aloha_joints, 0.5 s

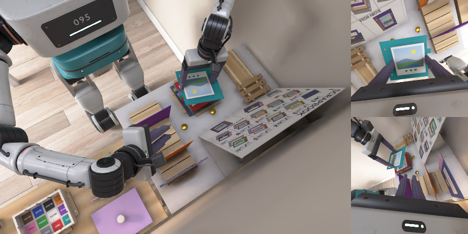R joints 86 18 -67 64 115 -86 -9, 521 31 228, -21 66 -72, 76 -35 -54, 17. L joints 98 64 -91 118 98 -87 34, 407 250 135, 5 -12 -99, -35 -93 9, 107. Torso joints 283. Base. Camera 664 -62 859, -25 22 -94, 57 82 4
[1.717, 1.115, -1.592, 2.057, 1.706, -1.515, 0.592, 0.83, 1.493, 0.322, -1.177, 1.118, 2.016, -1.493, -0.150, 0.13, 0.283, 0.000, 0.000, 0.000]

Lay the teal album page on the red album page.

[1.676, 1.095, -1.716, 2.071, 1.588, -1.501, 0.916, 0.73, 1.608, 0.208, -1.299, 0.973, 1.790, -1.544, -0.693, 0.13, 0.283, 0.000, 0.000, 0.000]
